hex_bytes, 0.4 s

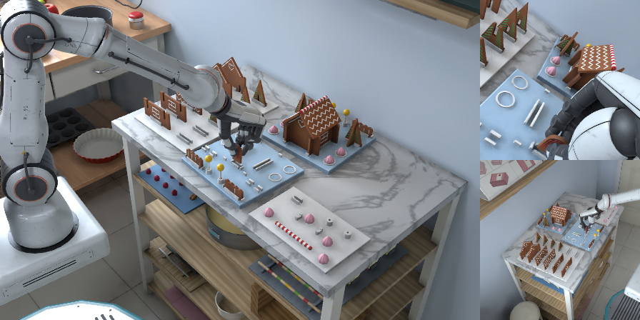R 1 952 1300, 0 100 0, 76 0 65, 2, tips 21 54 176, 33 77 178, 9 77 178, -14 60 80, -31 59 72. Base. Camera 1031, 1 61 79, 100 -1 0

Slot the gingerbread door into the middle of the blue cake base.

80180485676784B816FF5800800800800800800800800800800800800800800800800800800
